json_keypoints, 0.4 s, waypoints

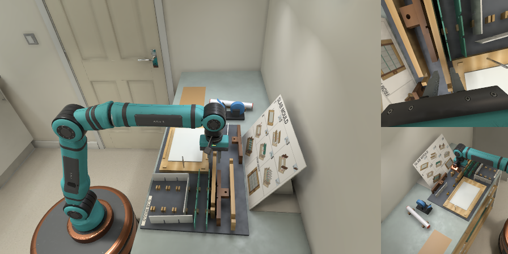R 771 -198 103, 0 0 -100, -96 29 0, 27. Camera 593 -861 845, 10 77 -63, 98 -19 -7
{"arm": {"points": [771.0, -197.7, 223.1, 793.4, -204.7, 103.1, 748.7, -190.9, 103.1]}}

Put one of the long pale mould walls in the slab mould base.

{"arm": {"points": [771.2, -197.3, 175.5, 793.5, -204.1, 55.5, 748.9, -190.4, 55.5]}}
